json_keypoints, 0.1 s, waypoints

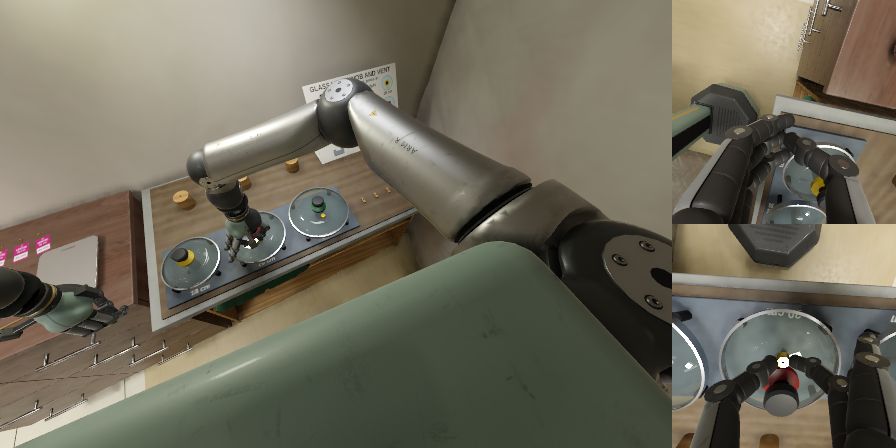R 504 88 106, 0 3 -100, -20 98 2, 11, tips 0 -16 144, 23 87 141, 0 13 145, -23 83 144. L 406 444 155, 0 0 -100, 98 20 0, 0, tips 0 8 141, 23 2 144, 0 -4 146, -23 2 144. Base. Camera 115 -24 736, 47 -20 -86, -38 -92 0
{"right": {"points": [504.0, 85.2, 226.4, 507.3, 73.1, 106.1, 501.0, 103.4, 106.8], "thumb": [0.0, -15.9, 144.0], "index": [23.0, 87.0, 141.3], "middle": [0.0, 12.8, 145.3], "ring": [-23.0, 83.0, 143.7]}, "left": {"points": [405.7, 443.9, 275.4, 415.4, 446.0, 155.4, 395.9, 441.9, 155.4], "thumb": [0.0, 8.3, 141.2], "index": [23.0, 2.2, 144.1], "middle": [0.0, -4.0, 146.3], "ring": [-23.0, 2.2, 144.1]}, "base": [0.0, 0.0, 0.000]}

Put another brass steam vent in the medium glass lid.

{"right": {"points": [501.3, 85.3, 221.0, 503.9, 78.5, 100.8, 499.7, 98.0, 101.3], "thumb": [0.0, -9.4, 141.2], "index": [23.0, 89.2, 139.7], "middle": [0.0, 1.5, 140.3], "ring": [-23.0, 87.6, 139.8]}, "left": {"points": [405.2, 443.9, 275.5, 415.4, 445.7, 155.5, 395.8, 441.7, 155.5], "thumb": [0.0, 1.9, 137.3], "index": [23.0, 3.6, 142.7], "middle": [0.0, 2.3, 143.1], "ring": [-23.0, 3.6, 142.7]}, "base": [0.1, -0.2, 0.000]}
